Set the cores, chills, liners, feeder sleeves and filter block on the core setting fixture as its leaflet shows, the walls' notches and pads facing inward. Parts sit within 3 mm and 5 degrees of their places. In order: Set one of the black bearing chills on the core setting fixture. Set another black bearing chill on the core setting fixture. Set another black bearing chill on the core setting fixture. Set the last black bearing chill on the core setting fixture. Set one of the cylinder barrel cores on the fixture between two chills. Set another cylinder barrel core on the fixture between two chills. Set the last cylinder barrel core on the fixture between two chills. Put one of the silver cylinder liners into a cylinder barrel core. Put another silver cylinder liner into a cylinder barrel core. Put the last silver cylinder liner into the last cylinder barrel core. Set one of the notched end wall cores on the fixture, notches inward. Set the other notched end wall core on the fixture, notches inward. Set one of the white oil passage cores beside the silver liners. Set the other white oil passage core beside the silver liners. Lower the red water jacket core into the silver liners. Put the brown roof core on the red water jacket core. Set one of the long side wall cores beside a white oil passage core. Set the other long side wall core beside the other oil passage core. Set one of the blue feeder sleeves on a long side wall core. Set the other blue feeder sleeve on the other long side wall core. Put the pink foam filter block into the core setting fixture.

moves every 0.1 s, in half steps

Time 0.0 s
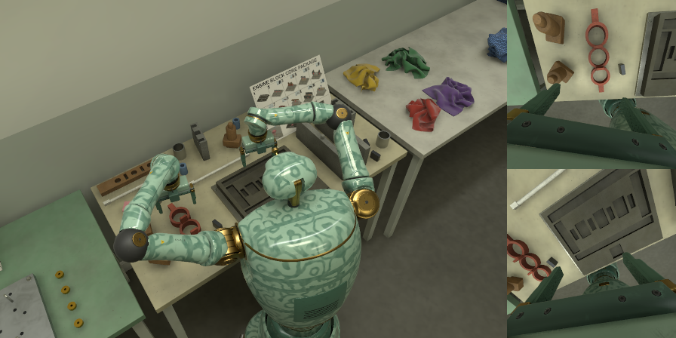C549 R499788510500600500595500532110e570741517 L426789458500600499595500532110e415731387

hold
R502494498 L500494498
R502482498e503478490 L500484498502500500500e505482495
R501468496e504460483 L501468496e501468496
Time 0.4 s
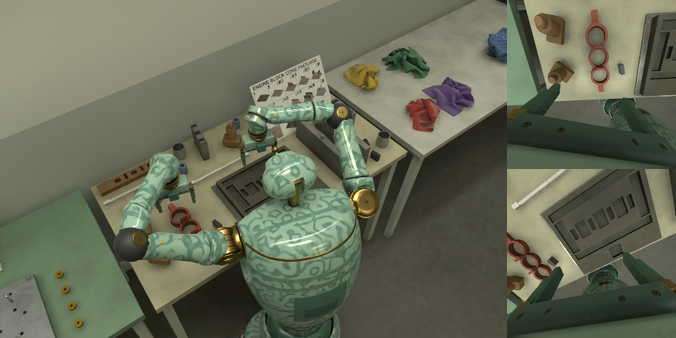C549 R499785510500600500595500532110e571739516 L426787458501600500595499532110e415730386

R501454494502500500500e503450479 L503454494e510446497
R501446496e503446477 L503448496e526428497
R502446500e503446477 L502446500e530424498
R500452502e504452481 L500452500e522434499
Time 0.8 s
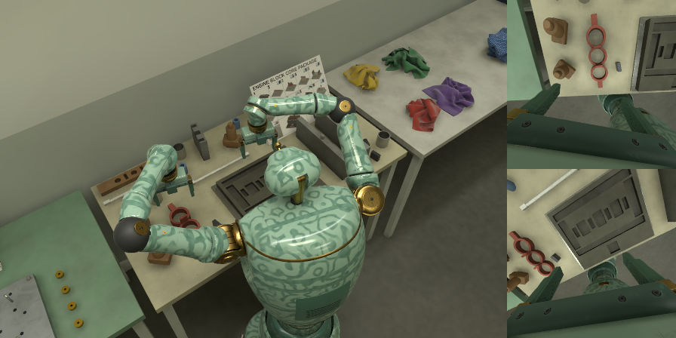C549 R499775509500600500595500532110e571727511 L427777457501600500595499532110e420716385

R500456500e502454484 L500454500e516440500
R500458500e502456484 L500458498e512444501
R500456500e502454484 L500456500e512444501
R500458500e500456486 L500458500e510446503
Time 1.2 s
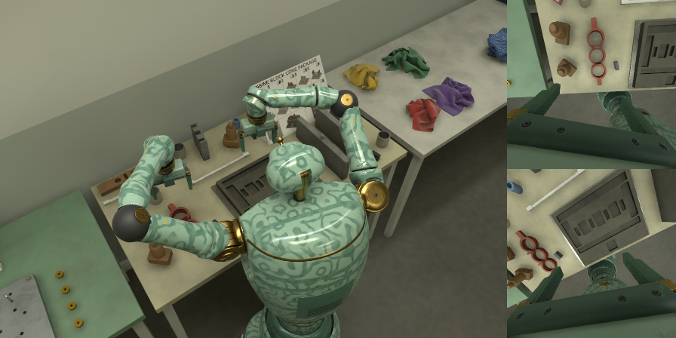C549 R499766509500600500595500532110e571717508 L427768457501600500595499532110e423703386

R500458500e500456486 L500456500e510446503
R500460500e500456486 L500458500e510446503
R500460500e501458488 L500460502e509448505
R500468502e501462490 L500466502e503454506
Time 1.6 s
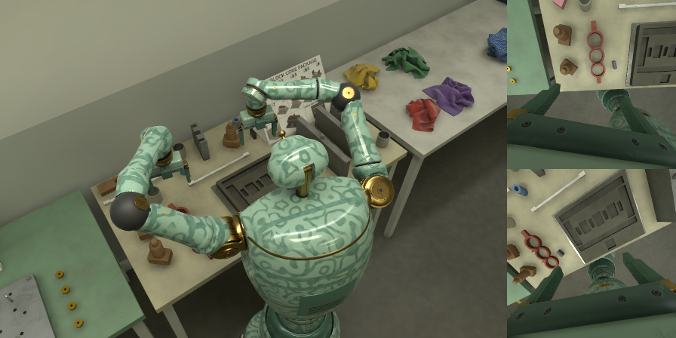C549 R499756509500600500595500532110e571708505 L427758458501600500595499532110e425692386

R500480502e501472494 L500480502498500500500e497468506
R500492502e502488498 Le497486504
hold
hold
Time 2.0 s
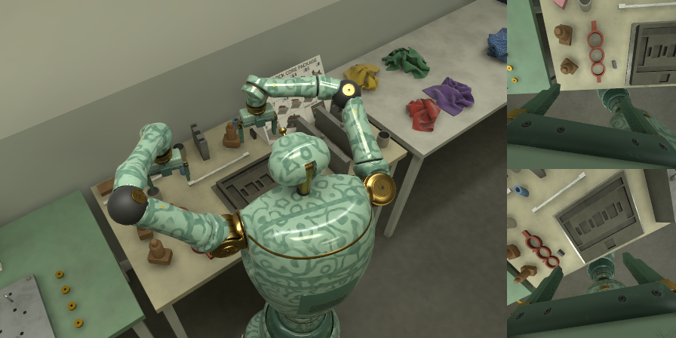C549 R499755510500600500595500532110e571705504 L426757458501600499595500532110e424687388

hold
hold
hold
R498500498498500502500
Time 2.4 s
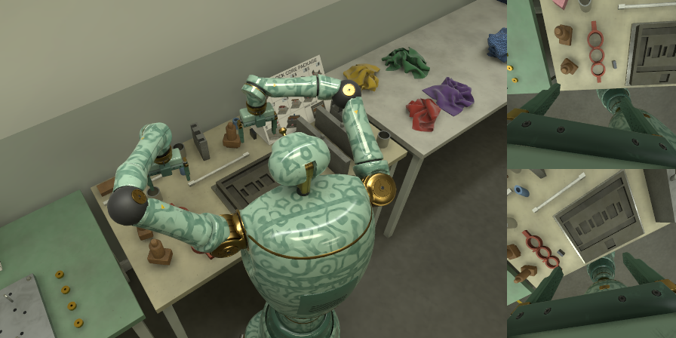C549 R499755510500600500595500532110e571704504 L426756458501600499595500532110e424688387

R495500495495502505500
R493500489491506507500e506502503
R488500483487510512500e511504505
R483498476484512516500e513506506
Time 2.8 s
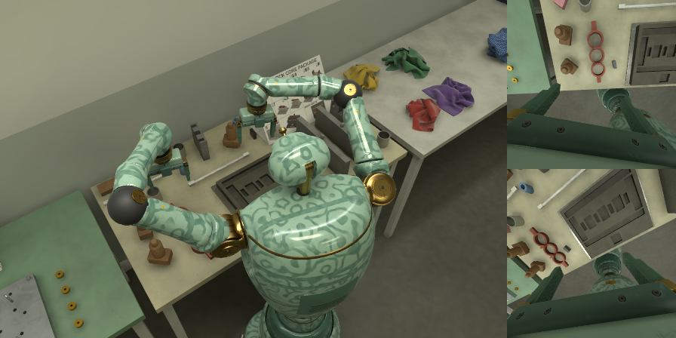C549 R496755507493599493596509527110e572705505 L426756458501600499595500532110e424687387

R478496470480514519500e517510510
R474492467475518523500e520514514
R469486464469524526500e524514513
R467478460461528527500e526518515
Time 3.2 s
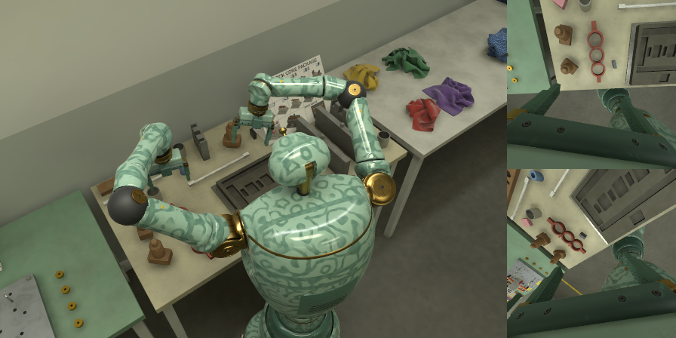C549 R490753500474593476595529508110e576708507 L426756458501600499595500532110e424688387

R463466458455532528500e528522517
R461454459447536529500e532524516
R461440461439542530500e536524516
R464426470431548529500e540528517
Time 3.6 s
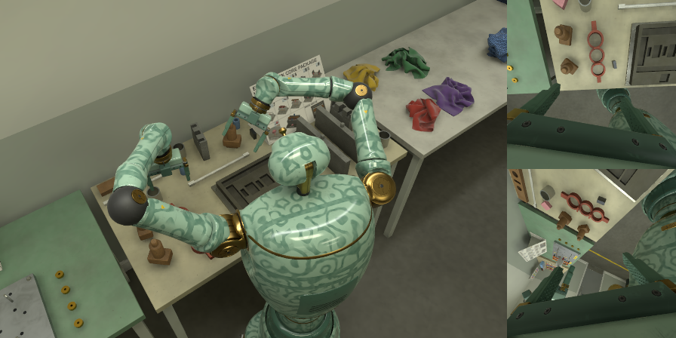C549 R482742492446570454584543467110e582712510 L426756458501600499595500532110e424688387

R467412480423550526500e542532517
R471400497412552523500e544532515
R478390519402554520500e546538514
R489390542395554517500e546538512
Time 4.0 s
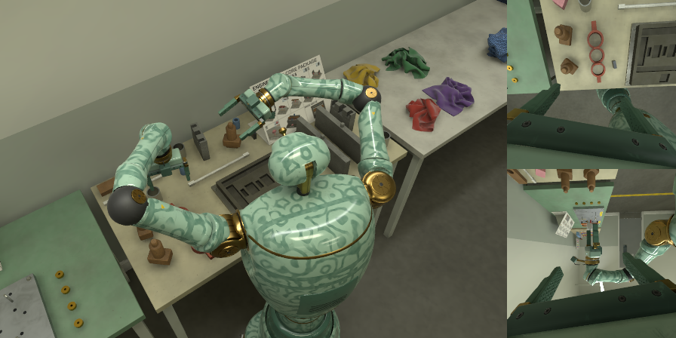C549 R476720493418526448556513418110e591718513 L426756458501600499595500532110e424687387

R502394566387554514500e550540510
R513404591379552513500e549542508
R526426612374548510500
R540450628370546508500
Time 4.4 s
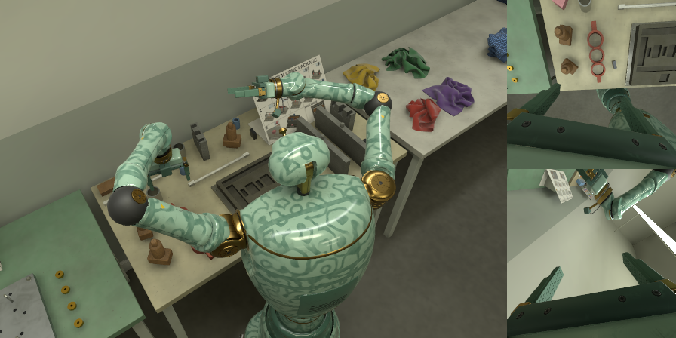C549 R480702513403485480526438426110e602726514 L426756458501600499595500532110e424687387

R553480636366546509500
R563512637364544509500
R575546634362544509500
R585576620366544507500
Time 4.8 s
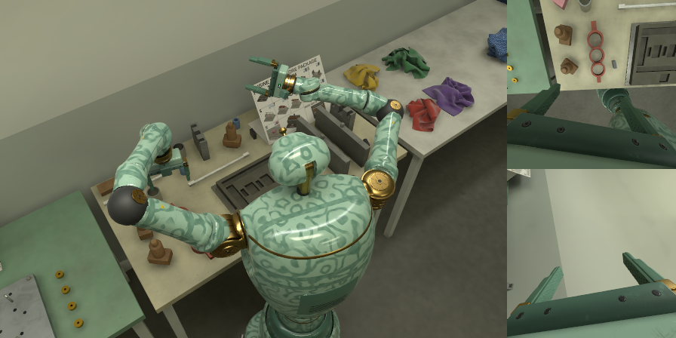C549 R494707542406484530518402507110e613734513 L426756458501600499595500532110e424687387

R593598601372546506500e551534486
R600614578377548503500e546532484
R607628553383550500500e548524480
R610632525391550497500e549516476
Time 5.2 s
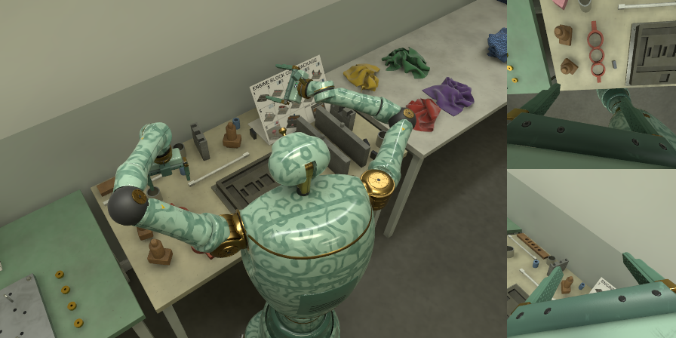C549 R516732557422524558536442573110e624740510 L426756458501600499595500532110e425688387

R612630496399550494500e541518477
R611622472406550490500e543512474
R611614456413548485500e539510475
R610600442421546482500e535510475
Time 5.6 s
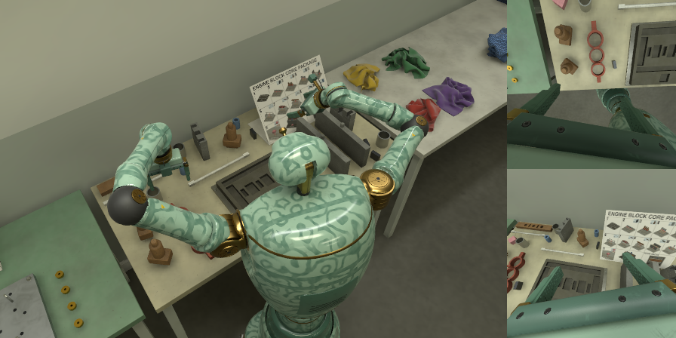C549 R539757551445566551562492578110e634743504 L427756458501600499595500532110e424687387

R606586432431542480500e535510473
R602572427439538477500e529510476
R598558425446534474500e527504476
R592546428452532474500e527504476
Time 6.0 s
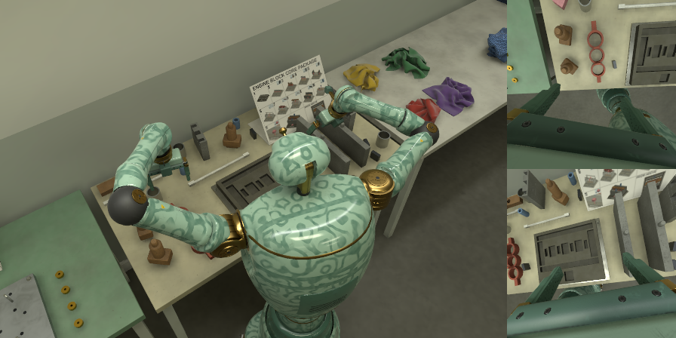C549 R561772536468590529581511557110e642746498 L427756458501600499595500532110e424688387

R582534433461528475500e524506479
R577526440467524476500e522504479
R568516447473518477500e518502482
R561512452477516479500e516504484
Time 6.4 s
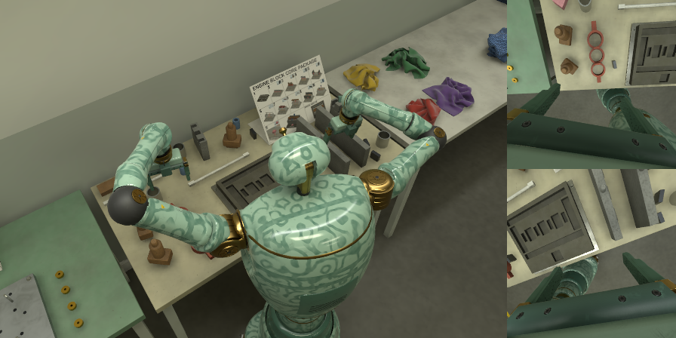C549 R576777524487598511591508541110e647746493 L427756458501600499595500532110e424687387

R551508459482514482500e512504486
R542506467486510484500
R535504475488508487500
R528502480493506491500
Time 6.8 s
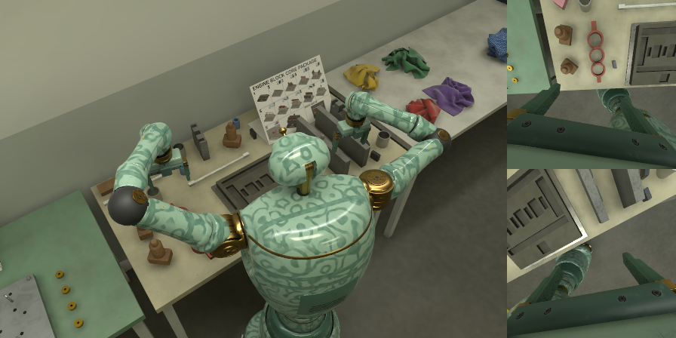C549 R585779517497600502594502533110e649746489 L427756458501600499595500532110e425688387

R520500485495504493500e501502496
R511500491495502495500
hold
hold
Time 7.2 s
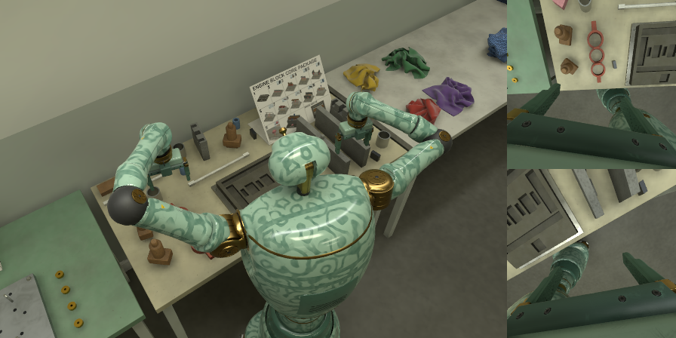C549 R587779516500600500595500532110e650747489 L427756458501600499595500532110e424687387

hold
L505504505505492505500e496504499
L510508513509482509478e492508499
L514518516511476511500e486512504
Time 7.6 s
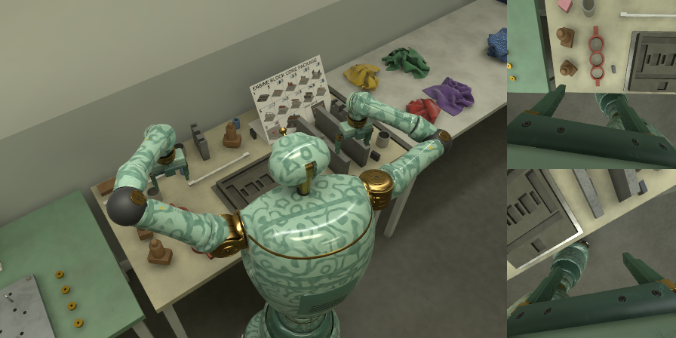C549 R587779516500600500595500532110e650747489 L428758460496600503591503540088e424688387

R502500500 L515524520514472512500e485512508
L512520519513474510500e487510510
L512510515513478508500e489508507
R500498498 L507504507
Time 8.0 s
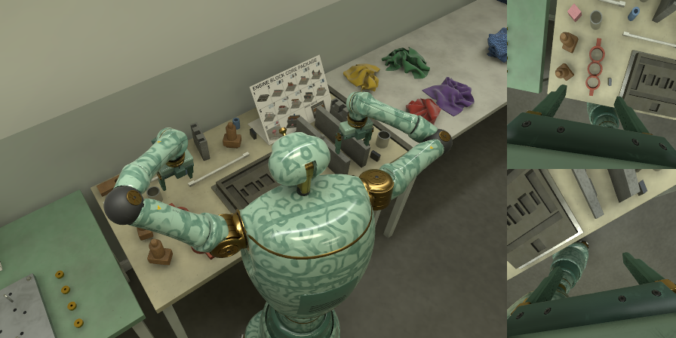C549 R587779516500600500595500532110e650747489 L430762464487599510582505556088e421690389

hold
L500500500
L500498500500500500500
hold
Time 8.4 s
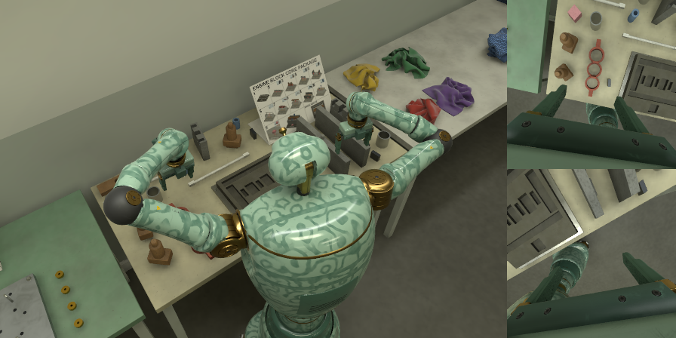C549 R587779516500600500595500532110e650746489 L430762464487599511582505557088e421690390

B503497494
B508492483
L502500504 B513487471
B517481460
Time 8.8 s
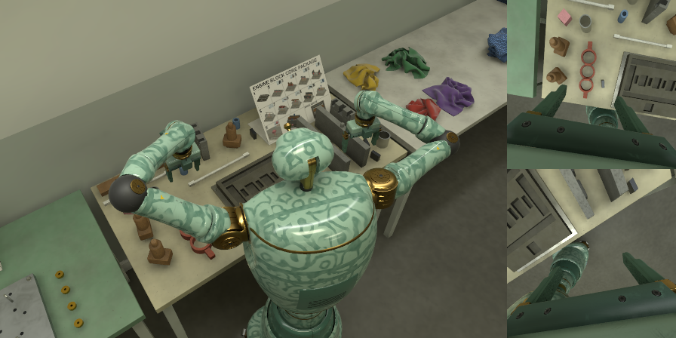C549 R596779517500600500597500526110e656746487 L437762475488599512586505551088e422690399

B521476451
B524473444
B526471438
B527469435
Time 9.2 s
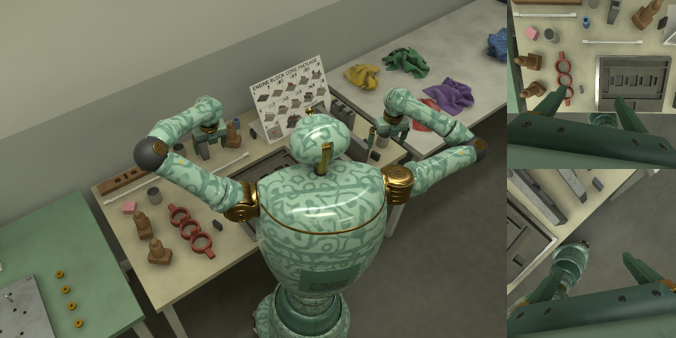C549 R623779519500600500600500509110e675746479 L459762505490599513593505536088e430690431

B528468434
B527469435
B525472440
B523475448
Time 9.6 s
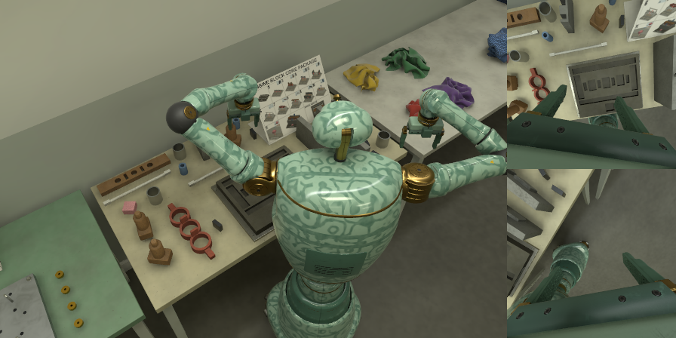C549 R652779515500600500599500490110e696746466 L488762532492599515598505518088e446690465

B519479457
B514484467
B510490477
B505495490
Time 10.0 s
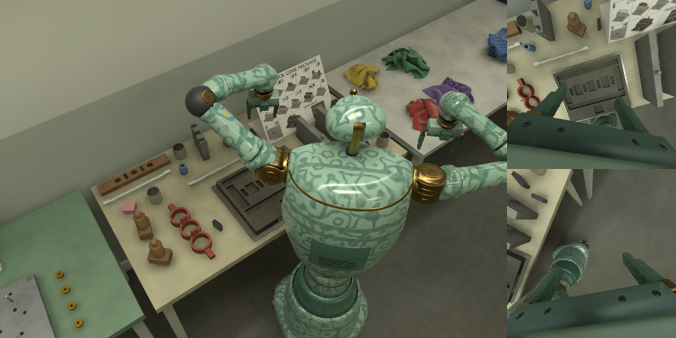C549 R665779512499600500598500481110e706746457 L503762543493599516599505509088e457690482

hold
hold
hold
hold
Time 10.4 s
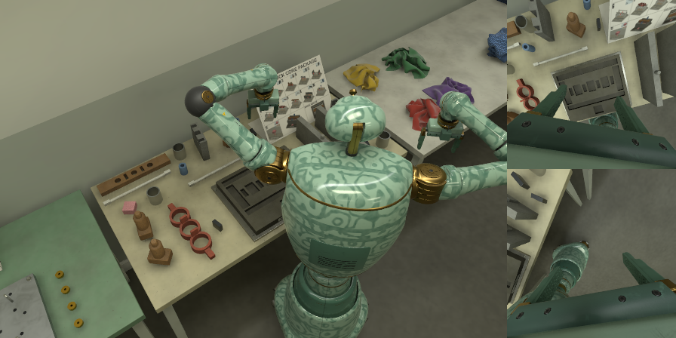C549 R665779512500600500598500481110e707746457 L503762543494599516599505509088e458690483

hold
hold
L488494514502498500500e489512507
L476492533504494500500e480524517
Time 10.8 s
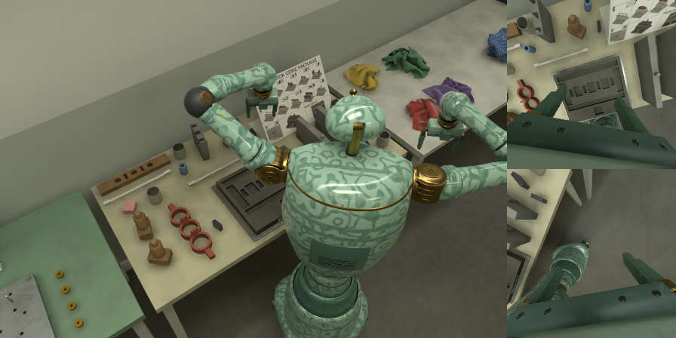C549 R665779512500600500598500481110e706746457 L501761545494598517599505510088e457691484

L464510551504492500500e481530527
L455530562506490501500e484530534
L450546569506490501500
L448554571508490501500
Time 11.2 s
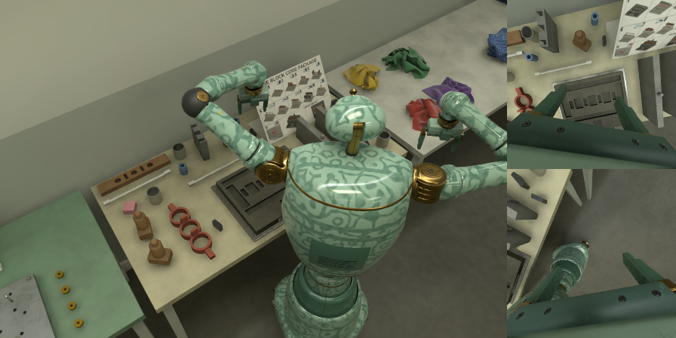C549 R665779512500600500598500481110e706746457 L493766557493598519599504517088e453698491

L448560571508488501500
L450562571508488501500
L450564569508490499500
L452566566510490499500
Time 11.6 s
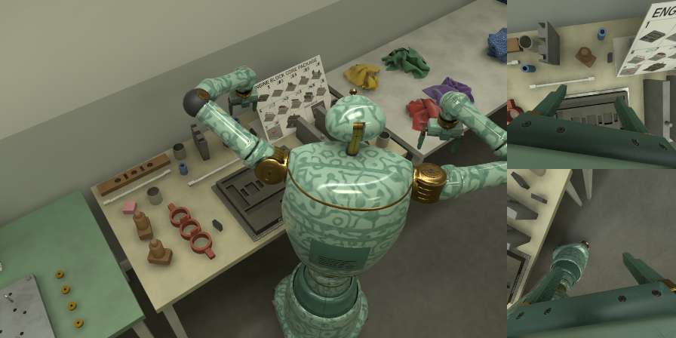C549 R665779512500600500598500481110e706746457 L482780572491597523597503525088e452706500

L454566564510490501500
L454568564508490501500
L456572564508492499500
L457572560508492499500
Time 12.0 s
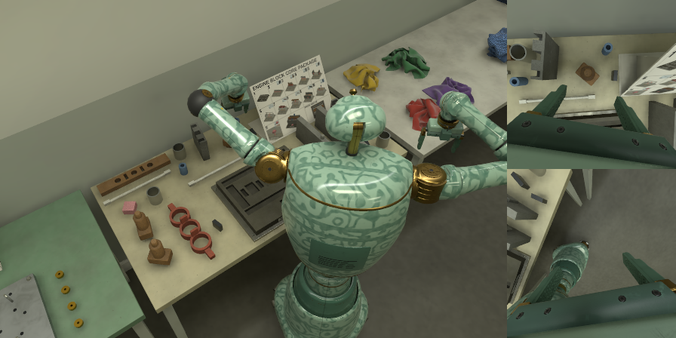C549 R665779512500600500598500481110e706746457 L471797588489596527594501533088e453714510

L462568551508492499500
L471562542508494499500
L481554529
L490542517504498500500
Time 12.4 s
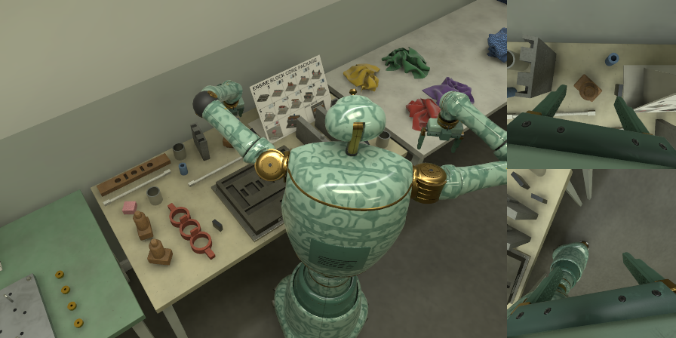C549 R665779512500600500598500481110e706746457 L465810595488595529593500537088e455722518

L495522509
hold
hold
hold
hold
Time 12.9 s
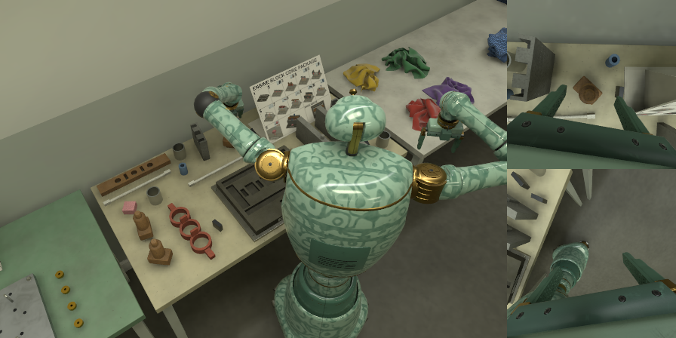C549 R665779512500600500598500481110e706746457 L465812596488595530593499537088e456723519

hold
L502516500502500502500
L502534498
L502550498
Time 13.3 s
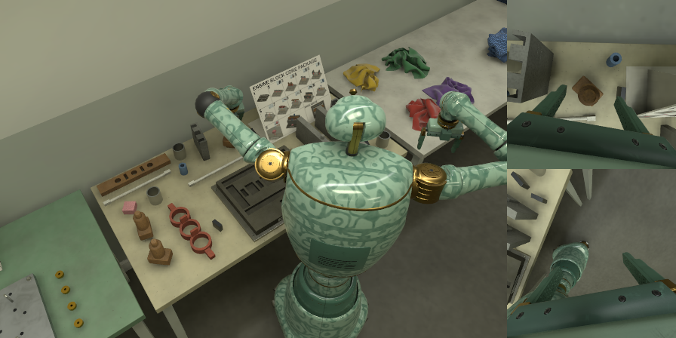C549 R665779512500600500598500481110e706746457 L465817596488594531593500538088e457724520

L500558500
L500558500
L500554498
L500544498502502500500
